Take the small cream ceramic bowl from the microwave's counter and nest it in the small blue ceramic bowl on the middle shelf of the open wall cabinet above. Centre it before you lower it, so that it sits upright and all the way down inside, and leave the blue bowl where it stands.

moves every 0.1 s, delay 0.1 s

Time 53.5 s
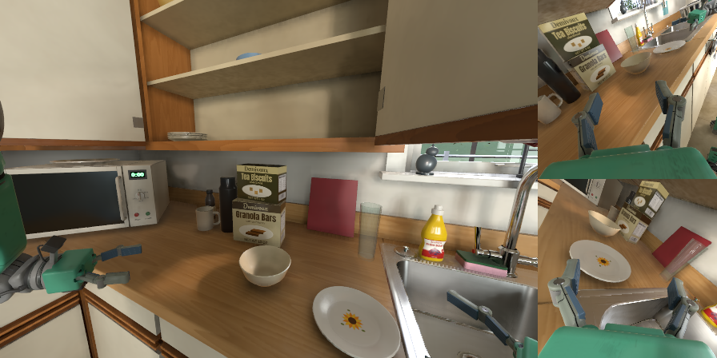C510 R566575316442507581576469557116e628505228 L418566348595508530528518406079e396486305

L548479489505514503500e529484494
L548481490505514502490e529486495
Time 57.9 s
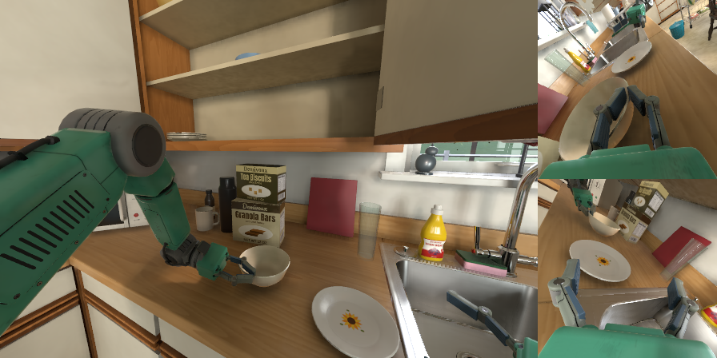C510 R566575315442507581576469557116e628505227 L483580354594520474468536412005e435497322

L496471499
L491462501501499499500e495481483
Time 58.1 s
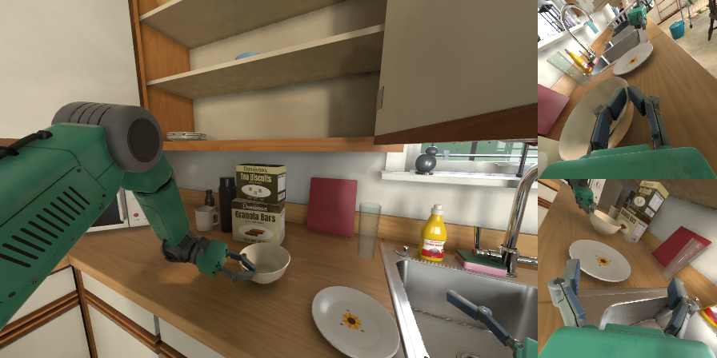C510 R566575315442507581576469557116e628505227 L483576354594520474468536413006e434494319

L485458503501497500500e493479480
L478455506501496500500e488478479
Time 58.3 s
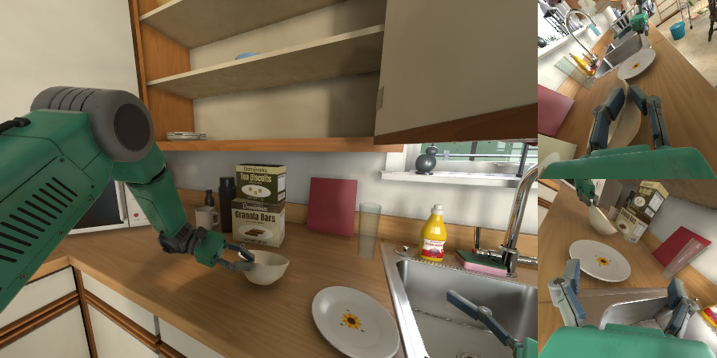C510 R566575315442507581576469557116e628505227 L480568355595520475469537412012e432488314

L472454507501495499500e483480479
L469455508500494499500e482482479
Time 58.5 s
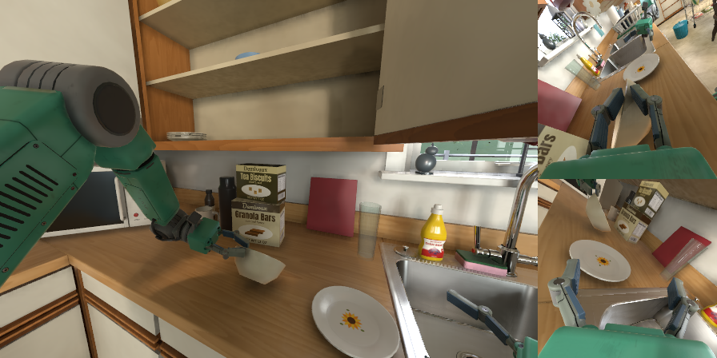C510 R565575315442507581576469557116e627505228 L475558357595520478472537412010e429484309

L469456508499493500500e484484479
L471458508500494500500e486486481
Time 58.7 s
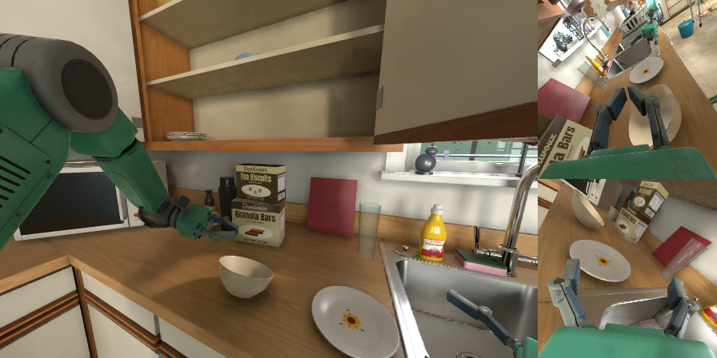C510 R566575315442507581576469557116e628505228 L469549358596520483476537410000e425479304

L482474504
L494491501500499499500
